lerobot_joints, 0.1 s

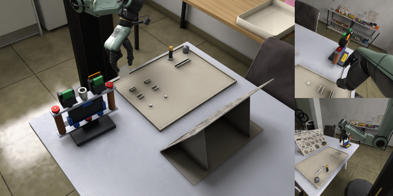R joints -47 -4 118 -38 -104 93, 441 203 949, 19 18 -97, 60 -80 -3, 29, tips 19 23 149, 20 87 150, 8 54 76, -13 51 68. Torso joints 760. Base. Camera 1455 265 1778, -70 3 -71, 4 100 1
{"j1.pos": -47.3, "j2.pos": -3.6, "j3.pos": 117.5, "j4.pos": -38.4, "j5.pos": -103.6, "j6.pos": 93.0, "grip.pos": 25, "thumb_x.pos": 19.5, "thumb_y.pos": 22.8, "thumb_z.pos": 148.7, "index_x.pos": 19.8, "index_y.pos": 87.4, "index_z.pos": 150.1, "middle_x.pos": 8.1, "middle_y.pos": 54.3, "middle_z.pos": 75.6, "ring_x.pos": -13.4, "ring_y.pos": 50.8, "ring_z.pos": 67.9, "t1.pos": 759.9, "forward.pos": 0.0, "left.pos": 0.0, "turn_left.pos": 0.0}

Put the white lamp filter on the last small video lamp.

{"j1.pos": -41.7, "j2.pos": -1.4, "j3.pos": 121.7, "j4.pos": -38.9, "j5.pos": -105.9, "j6.pos": 85.3, "grip.pos": 12, "thumb_x.pos": 19.6, "thumb_y.pos": 30.8, "thumb_z.pos": 147.7, "index_x.pos": 20.2, "index_y.pos": 80.3, "index_z.pos": 149.0, "middle_x.pos": 8.1, "middle_y.pos": 54.4, "middle_z.pos": 75.4, "ring_x.pos": -13.4, "ring_y.pos": 50.1, "ring_z.pos": 68.5, "t1.pos": 759.9, "forward.pos": 0.2, "left.pos": 0.0, "turn_left.pos": 0.0}
